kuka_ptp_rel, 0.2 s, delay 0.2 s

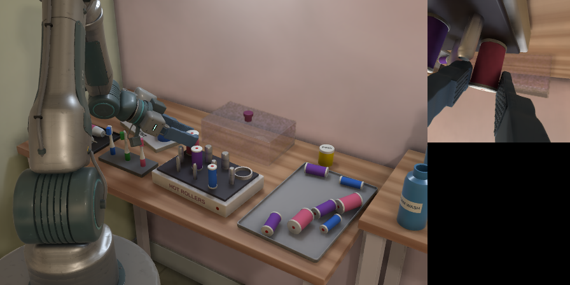R joints -39 34 124 -94 51 154, 549 169 101, 71 -42 -57, 52 85 2, 34. Torso joints 112. Base. Camera -367 -624 780, 68 53 -51, 60 -80 -2

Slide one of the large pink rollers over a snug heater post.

PTP_REL {A1 -0.10, A2 -0.08, A3 -0.13, A4 0.31, A5 0.07, A6 -0.36}
GRIP(0.3)
